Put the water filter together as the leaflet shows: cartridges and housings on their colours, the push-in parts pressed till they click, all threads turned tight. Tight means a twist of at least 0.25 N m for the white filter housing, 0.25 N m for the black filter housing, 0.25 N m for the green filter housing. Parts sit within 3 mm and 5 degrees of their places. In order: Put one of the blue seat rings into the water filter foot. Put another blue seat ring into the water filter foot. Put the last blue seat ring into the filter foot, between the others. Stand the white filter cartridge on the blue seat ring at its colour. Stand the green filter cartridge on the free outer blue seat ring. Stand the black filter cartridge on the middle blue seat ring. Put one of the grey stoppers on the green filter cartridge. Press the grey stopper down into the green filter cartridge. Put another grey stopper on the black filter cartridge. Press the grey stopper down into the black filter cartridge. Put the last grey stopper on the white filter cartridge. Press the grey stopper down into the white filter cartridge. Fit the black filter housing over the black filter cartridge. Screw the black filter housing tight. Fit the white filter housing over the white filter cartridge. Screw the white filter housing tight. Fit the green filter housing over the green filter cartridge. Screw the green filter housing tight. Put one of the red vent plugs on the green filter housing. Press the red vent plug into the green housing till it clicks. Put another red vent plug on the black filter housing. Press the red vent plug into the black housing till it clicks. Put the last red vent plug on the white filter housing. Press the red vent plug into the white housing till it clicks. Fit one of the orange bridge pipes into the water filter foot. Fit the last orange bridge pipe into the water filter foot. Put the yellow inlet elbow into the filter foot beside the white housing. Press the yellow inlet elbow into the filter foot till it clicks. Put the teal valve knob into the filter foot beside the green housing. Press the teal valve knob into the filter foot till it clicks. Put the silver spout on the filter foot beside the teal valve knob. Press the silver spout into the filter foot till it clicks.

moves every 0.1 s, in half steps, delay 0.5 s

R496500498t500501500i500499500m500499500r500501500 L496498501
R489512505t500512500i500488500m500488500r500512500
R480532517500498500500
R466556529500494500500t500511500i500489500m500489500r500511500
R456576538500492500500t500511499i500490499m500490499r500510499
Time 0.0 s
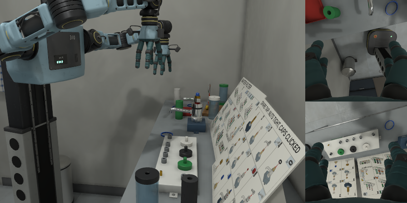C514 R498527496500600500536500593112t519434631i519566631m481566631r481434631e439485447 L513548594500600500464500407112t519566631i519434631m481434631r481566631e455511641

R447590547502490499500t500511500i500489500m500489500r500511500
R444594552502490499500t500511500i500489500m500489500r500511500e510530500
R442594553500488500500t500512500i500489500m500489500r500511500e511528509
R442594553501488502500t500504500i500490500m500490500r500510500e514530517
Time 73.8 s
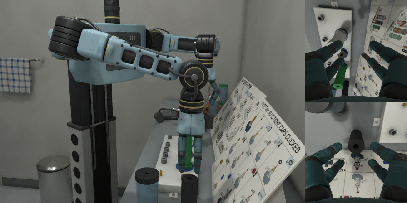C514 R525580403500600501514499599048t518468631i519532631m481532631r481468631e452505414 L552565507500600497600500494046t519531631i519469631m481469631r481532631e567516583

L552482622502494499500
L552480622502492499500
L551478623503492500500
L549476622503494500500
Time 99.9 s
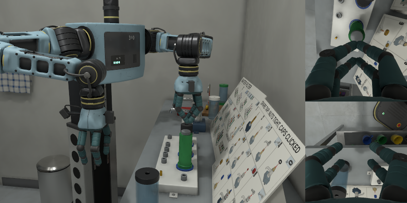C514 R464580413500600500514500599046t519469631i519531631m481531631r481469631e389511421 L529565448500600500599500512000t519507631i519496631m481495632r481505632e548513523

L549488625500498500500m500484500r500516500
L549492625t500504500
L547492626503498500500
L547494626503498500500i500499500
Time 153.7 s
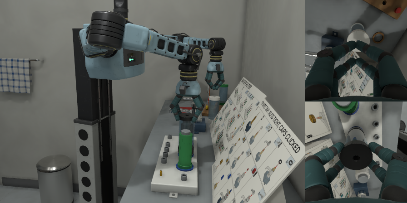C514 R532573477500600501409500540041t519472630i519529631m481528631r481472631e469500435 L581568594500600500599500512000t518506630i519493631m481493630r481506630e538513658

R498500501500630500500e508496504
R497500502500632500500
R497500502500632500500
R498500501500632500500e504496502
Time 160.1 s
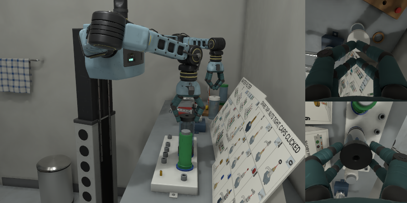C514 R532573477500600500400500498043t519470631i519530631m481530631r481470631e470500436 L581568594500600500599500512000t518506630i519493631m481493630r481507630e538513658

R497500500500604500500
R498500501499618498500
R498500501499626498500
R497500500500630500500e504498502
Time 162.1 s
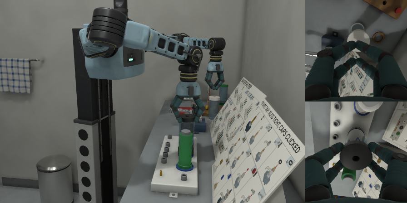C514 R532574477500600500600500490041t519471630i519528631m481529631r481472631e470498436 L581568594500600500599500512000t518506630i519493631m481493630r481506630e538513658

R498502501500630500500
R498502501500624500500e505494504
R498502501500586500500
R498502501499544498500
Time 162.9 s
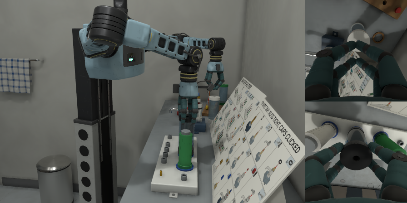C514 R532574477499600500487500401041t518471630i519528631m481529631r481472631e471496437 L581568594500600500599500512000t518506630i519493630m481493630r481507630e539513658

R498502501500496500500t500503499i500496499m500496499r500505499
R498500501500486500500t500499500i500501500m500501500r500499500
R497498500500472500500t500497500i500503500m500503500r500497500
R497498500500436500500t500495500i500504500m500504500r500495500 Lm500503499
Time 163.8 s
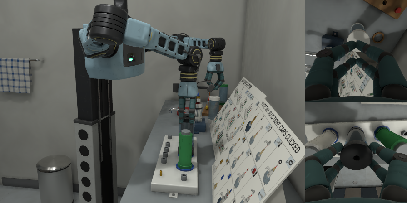C514 R532574477500600500487500401046t519469630i519532631m481531631r481469631e471496437 L581568594500600500599500512000t518506630i519493630m481493630r481506630e539513658

R497500500501370502500
R498500501500370500500e503506500
R498500501500370500500
R498498501500370500500e504500502 Li500504499
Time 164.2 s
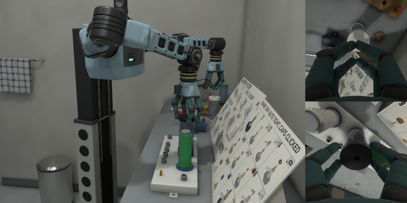C514 R532574477500600499556500417056t519464631i519536631m481536631r481464631e471497436 L581568594500600500599500512000t518506630i519493630m481493631r481506630e538513658

R497498500500370500500
R497500500500370500500
R497500500500370500500e499504498
R497500500500370500500
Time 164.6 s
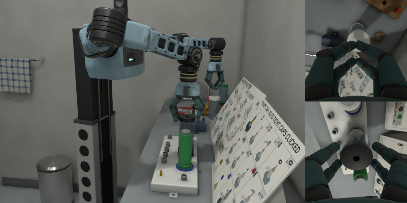C514 R532574477500600500599500484055t519464631i519536631m481536631r481464631e470498436 L581568594500600500599500512000t518506630i519493630m481493631r481506630e538513658

R497500500500370500500
R497500500500370500500e504502502 Lm500504498
R497500500500370500500 Lr500496498
R498498501500370500500
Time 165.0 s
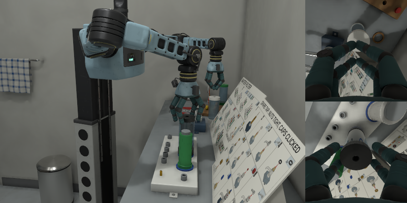C514 R532574477500600500573500568055t519464631i519536631m481536631r481464631e470499436 L581568594500600500599500512000t518506630i519493631m481493631r481506630e538513658

R498498501500370500500e504498502
R499498498500370500500 Lr500496499
R497498500500370500500
R497500500500370500500
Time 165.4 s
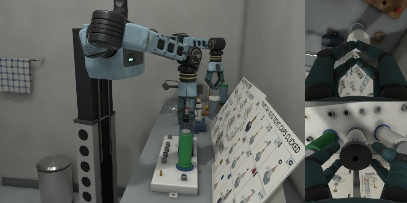C514 R532574477500600500501500600055t519464631i519536631m481536631r481464631e470499436 L581568594500600500599500512000t518506630i519493631m481493630r481506630e538513658

R497500500500370500500e503502500
R497500500500376500500
R497500500499414498500
Lr500497498
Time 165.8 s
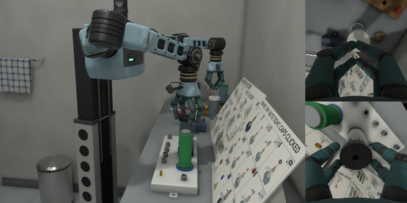C514 R532574477500600501428500569055t519464631i519536631m481536631r481464631e470499436 L581568594500600500599500512000t518506630i519493631m481493630r481506630e538513658

R497500500500488500500
R497498500500498500500 Lm500503499
hold
Rt500506500i500494500m500494500r500506500
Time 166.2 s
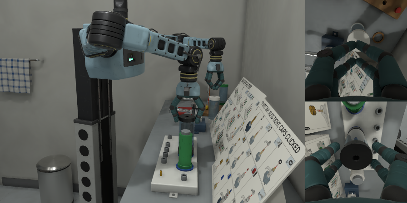C514 R532574477500600500400500504055t519464631i519536631m481536631r481464631e470500435 L581568594500600500599500512000t518506630i519493631m481493630r481506631e538513658

R498500501500502500500t500512500i500488500m500488500r500512500
Rt500512500i500488500m500488500r500512500
R498500501500504500500t500501500i500498500m500498500r500502500
R497500500500508500500t500504498i500492498m500493498r500507498
R497500500500522500500t500510497i500484496m500485496r500514496
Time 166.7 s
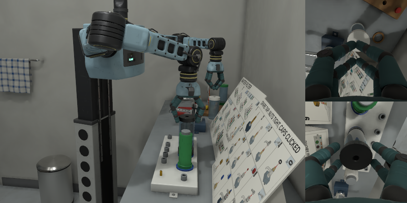C514 R532574477500600500400500498055t519464631i519536631m481536631r481464631e470500435 L581568594500600500599500512000t518506630i519493631m481493630r481506630e538513658

R497500500500538500500t500513497i500480495m500481495r500519495
R497498500500560500500t500512497i500481495e500498500
R497498500500580500500
R497500500499600498500e501492502
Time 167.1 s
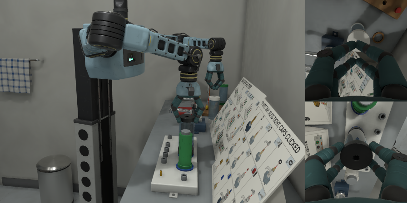C514 R532574477500600500400500500044t519470632i519530631m481530631r481470631e470500435 L581568594500600500599500512000t518506630i519493631m481493630r481506630e538513658

R497500500499614498500
R497500500500620500500
R497500500500622500500
R497500500500622500500e504496502
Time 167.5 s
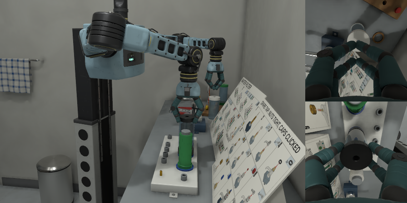C514 R532574477500600500402500520041t519472631i519529631m481528631r481472631e470500435 L581568594500600500599500512000t518506630i519493631m481493630r481506630e538513658

R496500501500622500500
R497500502500622500500
R497500502500622500500e504496502
R498500501500622500500
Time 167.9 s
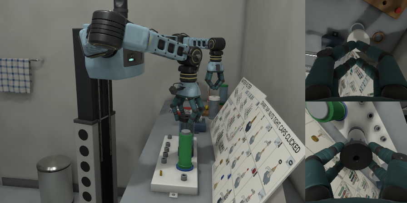C514 R532574477500600500443500582040t519472631i519529631m481528631r481472631e470500436 L581568594500600500599500512000t518506630i519493631m481493630r481506630e538513658

R497500502499622498500
R497500502500622500500e504496502
R498500501500622500500
R498500501500622500500
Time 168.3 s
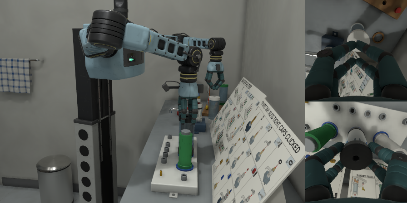C514 R532574477500600500506500600040t519472631i519529631m481528631r481472631e470499436 L581568594500600500599500512000t518506630i519493631m481493630r481506630e538513658

R498500501500622500500e505494504 Li500503499r500496499
R498500501500624500500
R498500501500624500500
R498500501500622500500
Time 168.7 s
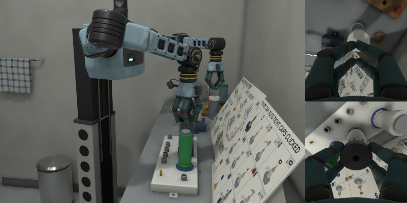C514 R532575477500600500573500568040t519472631i519529631m481528631r481472631e470499436 L581568594500600500599500512000t518506630i519493631m481493630r481506630e538513658

R498500501500622500500e504498502
R498500501500622500500 Lm500504498
R498500501500622500500
R498500501500622500500e504498502
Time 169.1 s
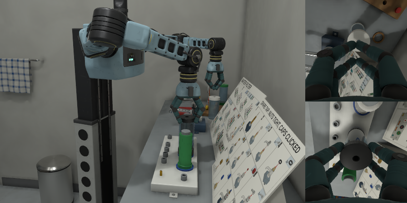C514 R532575477500600500600500499040t519472631i519529631m481528631r481472631e471498436 L581568594500600500599500512000t518506630i519493631m481493630r481506630e538513658

R498502501500616500500
R498500501500580500500
R498500501500540500500
hold
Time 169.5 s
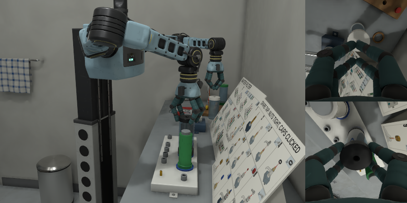C514 R532575477500600500572500430040t519472631i519529631m481528631r481472631e471497436 L581568594500600500599500512000t518506630i519493631m481493630r481506630e538513658

hold
Lr500497498
Rt500508498i500486497m500486497r500513497 Li500504498
Rt500503499i500495499m500495499r500504499
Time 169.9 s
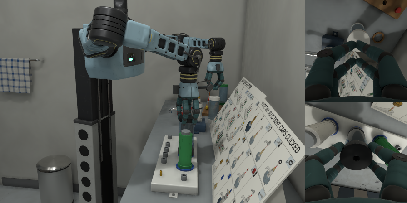C514 R532575477500600500512500401040t519472631i519529631m481529631r481472631e471497436 L581568594500600500599500512000t518506630i519493631m481493630r481506631e538513658

R497498500t500499500i500501500m500501500r500499500 Lm500503499
R497490500t500497500i500503500m500503500r500497500
R497478500t500495500i500505500m500505500r500495500
R497456500t500494500i500506500m500506500r500493500e490480500
R493436497m500504500r500494500e486472500
R482416488i500503500r500496500
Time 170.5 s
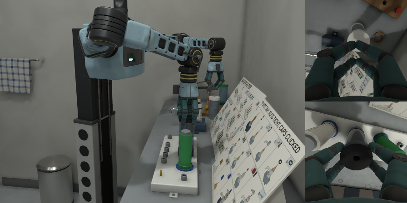C514 R532575477499600500508500400043t519471630i519529631m481530631r481471631e471497436 L581568594500600500599500512000t518506630i519493630m481493630r481506630e538513658

R465404478i500501500r500499500 Li500503499
R449402465
R434408456
R426416447
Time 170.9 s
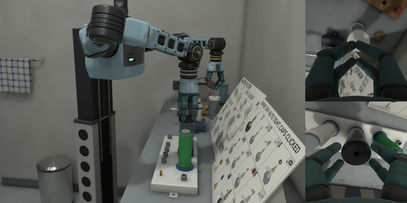C514 R532568477500600500507500400054t519465631i519535631m481535631r481465631e469495436 L581568594500600500599500512000t518506630i519493630m481493630r481506630e538513658

R422422445
R422424442
R425426445
R438436453
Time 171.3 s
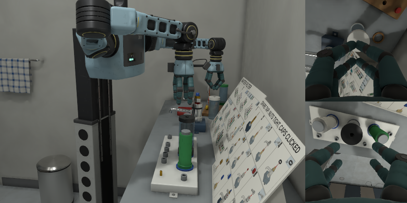C514 R526553472500600500507500400056t519464631i519536631m481536631r481464631e461492434 L581568594500600500599500512000t518506630i519493631m481493630r481506630e538513658

R450448464
R469468478
hold
hold
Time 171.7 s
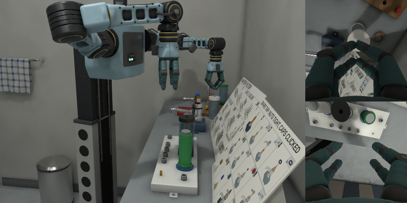C514 R511537461501600500507500400056t519464631i519536631m481536631r481464631e441496432 L581568594500600500599500512000t518506630i519493631m481493630r481506630e538513658

R498498501
hold
L498502501r500497499
L501520504t500508502i500494501m500494501r500506501
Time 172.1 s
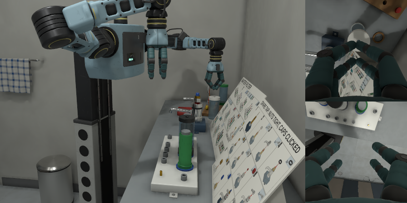C514 R504531457500600500507500400056t519464631i519536631m481536631r481464631e435498432 L581568594500600500599500512000t518506630i519493631m481493630r481506630e539513658

L505540507t500525502i500477502m500477502r500523502
L505556507t500534501i500466501m500466501r500534501
L503562505t500528499i500471500m500471500r500530500
L500554503500500500500
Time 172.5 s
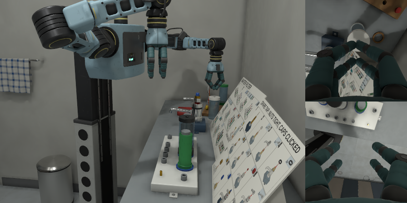C514 R504530457499600500507500400056t519464631i519536631m481536631r481464631e435498432 L581569594500600500599500512000t518506630i519493631m481493630r481506630e539513658

L498540501t500505499r500508499
L497524502i500497499
L498510501
hold
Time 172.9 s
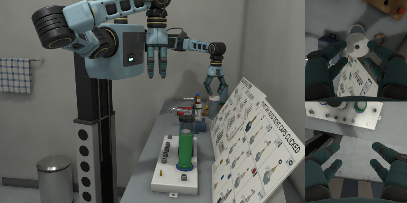C514 R504530457499600500507500400056t519464631i519536631m481536631r481464631e435498432 L582577595500600500599500512055t518537632i519465632m481466632r481534632e539515658

Lt500499500i500501500m500501500r500499500
hold
hold
hold
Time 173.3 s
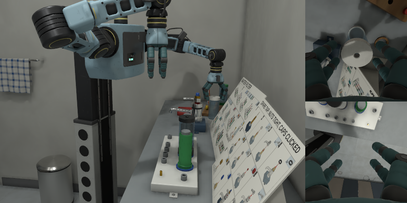C514 R504530457499600500507500400056t519464631i519536631m481536631r481464631e435498432 L582583595500600500599500512068t518542631i519458631m481459631r481542631e539517657

hold
L497498500
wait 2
Lt500488500i500512500m500511500r500488500
hold
Lt500488500i500512500m500511500r500488500
Lt500489500i500512500m500512500r500488500
Lt500492498i500513497m500513497r500487497
L498496501t500481494i500531489m500530489r500471490
L498484501t500474489i500541480m500541480r500461481
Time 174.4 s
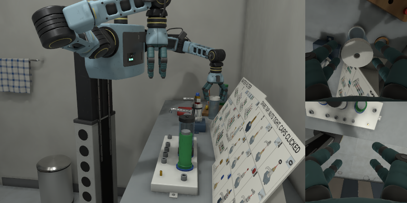C514 R504530457499600500507500400056t519464631i519536631m481536631r481464631e435498432 L582583595500600500599500512055t518535631i519464632m481464632r481536631e539517657

L497466500t500479492i500533486m500533486r500468486
L498438497t500480493m500532487
L497412490r500469487
L498392477t499477492i500537483m500536484r500465484e518478485
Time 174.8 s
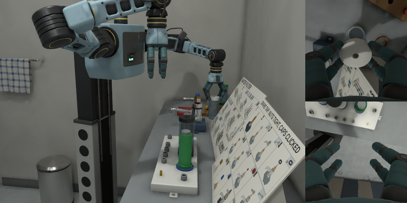C514 R504530457499600500507500400056t519464631i519536631m481536631r481464631e435498432 L582583595500600500599500512042t519528631i519470632m481470632r481528632e539517657

L496382463t499474490i500541479m500540480r500461480e527476476
L495384447t499472488i500544475m500544476r500457476e540476460
L491392433i500544476r500457477e551476447
L484404416
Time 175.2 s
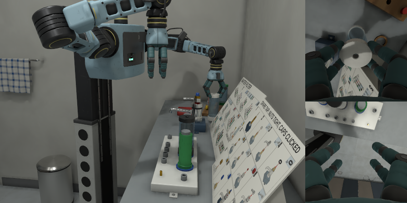C514 R504530457499600500507500400056t519464631i519536631m481536631r481464631e435498432 L582578595500600500599500512039t519527630i519472631m481472631r481527631e539515658

L477416406
L471430396
L464440391e547466408
L458452385e539456409
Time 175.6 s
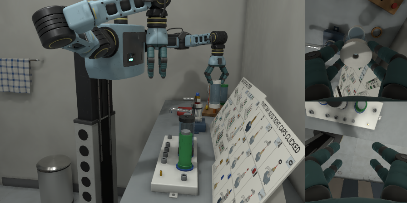C514 R504530457499600500507500400056t519464631i519536631m481536631r481464631e435498432 L581558589500600500599500512038t519527630i519472631m481472631r481527631e542511654

L451462385e529444409
L446470386e522450406
L442476387
L439484389
